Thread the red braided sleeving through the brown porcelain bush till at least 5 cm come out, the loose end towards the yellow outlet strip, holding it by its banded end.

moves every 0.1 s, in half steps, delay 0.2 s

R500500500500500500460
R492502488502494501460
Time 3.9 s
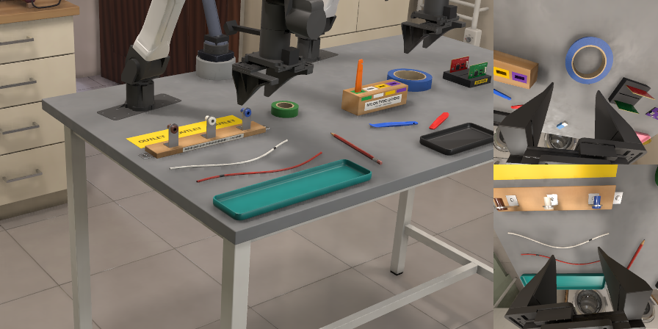C524 R510639630499600503568499573075 L610640738498600500568501574075

R482506469501486503462
R476512447501472503500
R474518429502458501500
R471520422500448500500
R466522418499440497500
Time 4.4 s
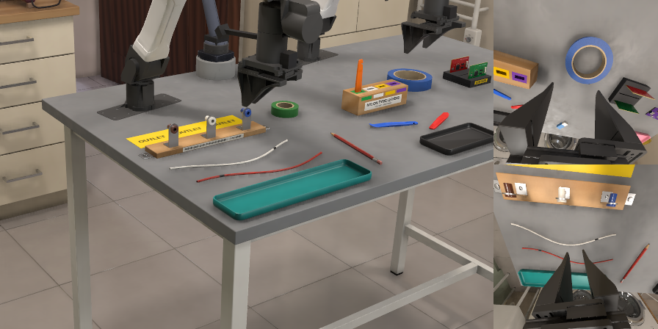C524 R506640621498600503555499584024 L610640738498600500568501574075

R466524424499436497500
R469530432501434498500
R476534441501434498500
R481538445501432496500
R482536454501434496500
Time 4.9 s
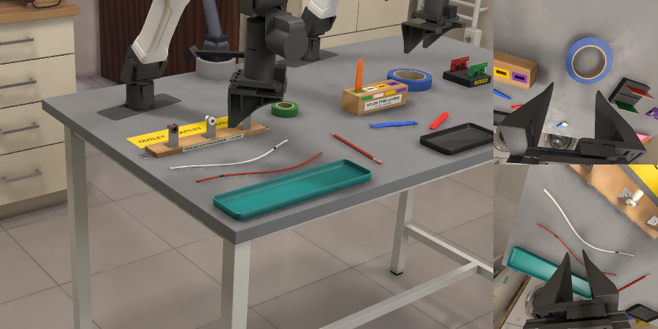C524 R499645605499600502504498600024 L610640738498600500568501574075

R485532462500440496500
R489536474500454496500
R493540484501470498500
R497530492503484499500
R501516496
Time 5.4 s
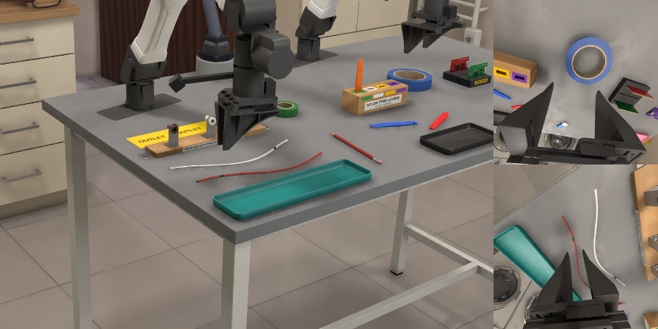C524 R496652597501600502462499593024 L610640738498600500568501574075

hold
hold
R500514500503498499496
R502528501
R502544501505496498500
R500558500
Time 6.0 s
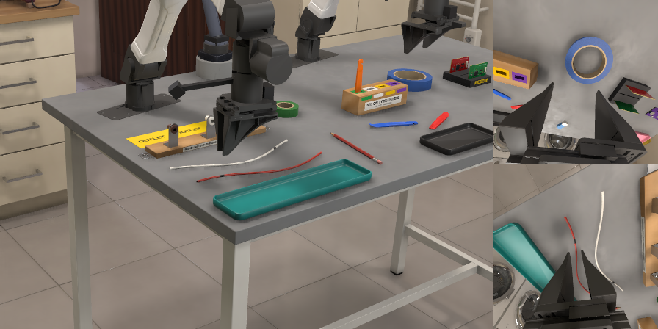C524 R496654596501600501458499591020 L610640738498600500568501574075

R502562501505496498500
R499556502
R499546504
R497532503
hold
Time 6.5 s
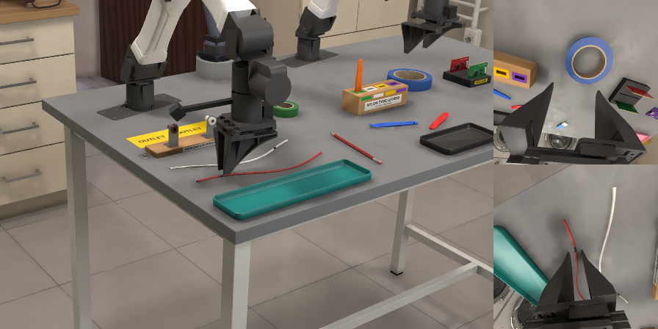C524 R497664596502600502456499590020 L610640738498600500568501574075

hold
R499514504503500499480
hold
hold
hold
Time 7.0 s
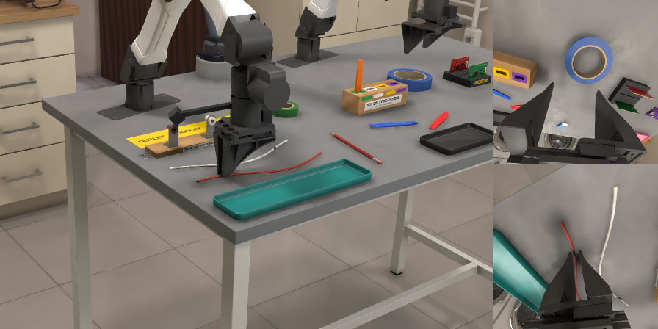C524 R496665597502600503456498590002 L610640738498600500568501574075

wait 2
R500478500499502497500
R496448500499508497500
R489440500499524502500
R486446497499540504500
R486456497498554506500
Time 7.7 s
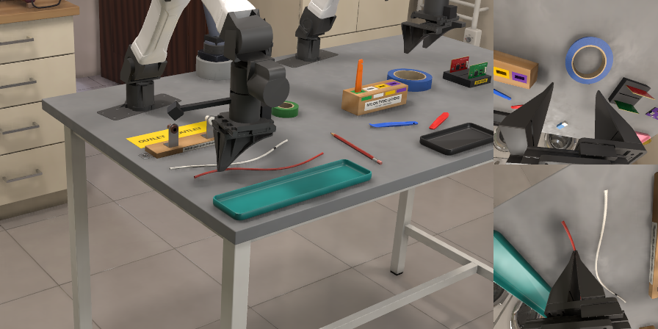C524 R495662598500600505459495591002 L610640738498600500568501574075

R483470500499564508500
R481486505501568509500
R477498508504570510500
R477504508504570510500
R478506506503572510500
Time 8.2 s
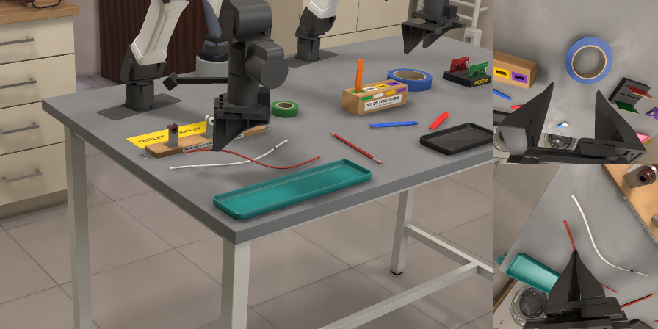C524 R492653599499600504507496600002 L610640738498600500568501574075

R480504507503570508500
R479502509503570508500
R480494513502568505500
R479488515501568503500
R481490516499560502500
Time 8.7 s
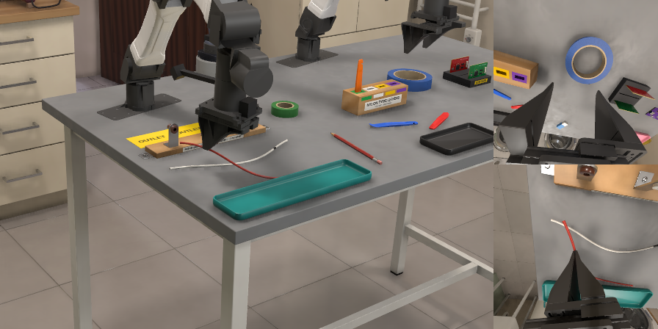C524 R487653601497600509566495575002 L610640738498600500568501574075

R481492514497550501500
R483490517496532499500
R483490517496518499500
R489490513
R496492505
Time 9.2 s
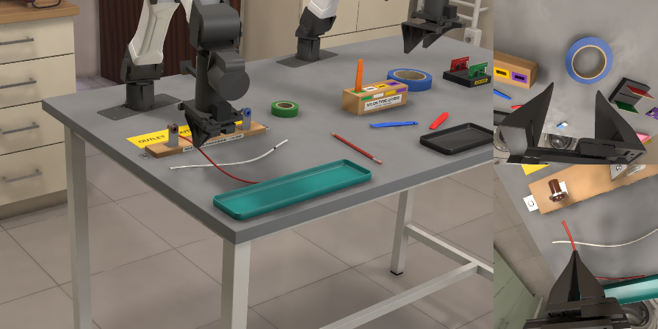C524 R483653605498599510587497549002 L610640738498600500568501574075

hold
hold
R501492507497502497500
R505492515
R502490516
R499490513
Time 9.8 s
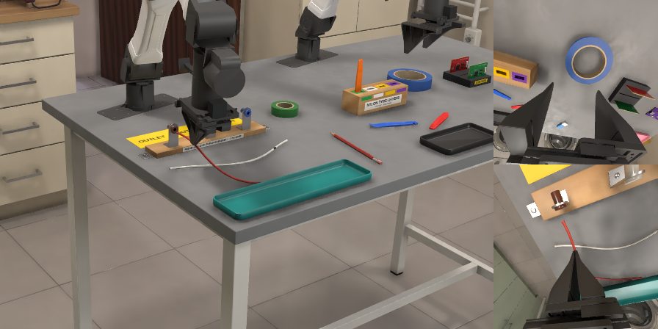C524 R482653607498599510587497548002 L610640738498600500568501574075

R501492507497500497500
hold
hold
R501494503
R499494504
